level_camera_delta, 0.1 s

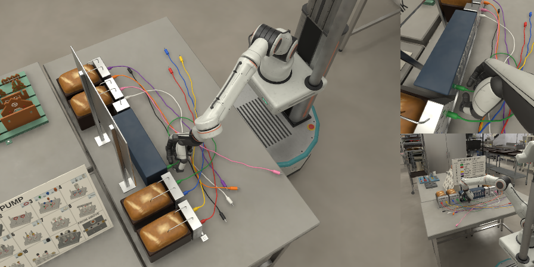R -50 1539 746, -21 81 -55, -42 43 80, 9, tips 24 45 155, 25 89 157, 9 62 105, -14 57 94, -30 56 85. Base. Camera 1583, 3 86 51, 100 -4 0

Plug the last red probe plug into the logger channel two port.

R501488509500500500499t500500500i500499500m500500500r500500500l500500500 B500500500
